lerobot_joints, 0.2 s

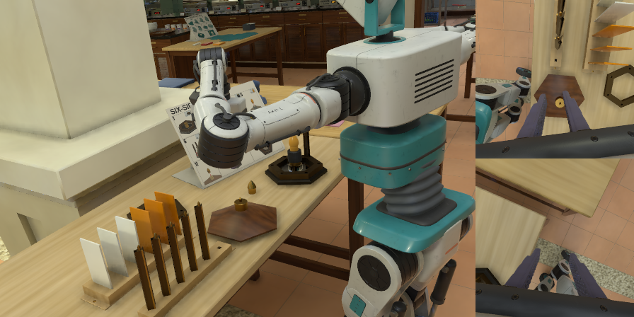R joints 88 85 -83 128 -87 94 101, 330 -360 973, 0 0 -100, -85 -53 0, 62. L joints 92 97 -68 133 106 -106 -21, 268 386 1050, 0 -1 -100, 86 51 0, 34. Torso joints 386. Base. Camera -614 1001 1502, 74 -55 -38, -63 -77 -11
{"right_j1.pos": 88.0, "right_j2.pos": 84.8, "right_j3.pos": -83.4, "right_j4.pos": 127.5, "right_j5.pos": -87.2, "right_j6.pos": 93.9, "right_j7.pos": 100.8, "right_grip.pos": 48, "left_j1.pos": 91.5, "left_j2.pos": 96.8, "left_j3.pos": -68.4, "left_j4.pos": 133.1, "left_j5.pos": 106.3, "left_j6.pos": -106.4, "left_j7.pos": -21.0, "left_grip.pos": 27, "t1.pos": 385.6, "forward.pos": 0.0, "left.pos": 0.0, "turn_left.pos": 0.0}

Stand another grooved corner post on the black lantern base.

{"right_j1.pos": 88.1, "right_j2.pos": 84.8, "right_j3.pos": -83.2, "right_j4.pos": 127.6, "right_j5.pos": -87.1, "right_j6.pos": 94.2, "right_j7.pos": 100.9, "right_grip.pos": 48, "left_j1.pos": 93.7, "left_j2.pos": 105.9, "left_j3.pos": -70.2, "left_j4.pos": 128.0, "left_j5.pos": 104.1, "left_j6.pos": -108.9, "left_j7.pos": -43.9, "left_grip.pos": 27, "t1.pos": 384.3, "forward.pos": 0.2, "left.pos": 0.0, "turn_left.pos": 0.0}
